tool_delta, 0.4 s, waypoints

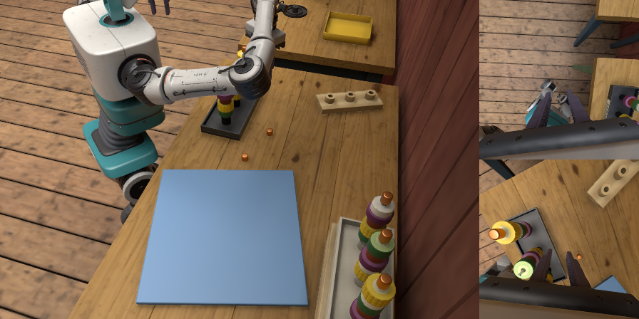R 77 704 1040, 0 100 0, 65 0 -76, 36. L -293 631 1342, 1 100 1, 100 -1 -9, 40. Base. Camera 870, 0 73 68, 100 0 0

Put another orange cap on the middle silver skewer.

R446599615500500509500 L500500500500500500500 B500500500
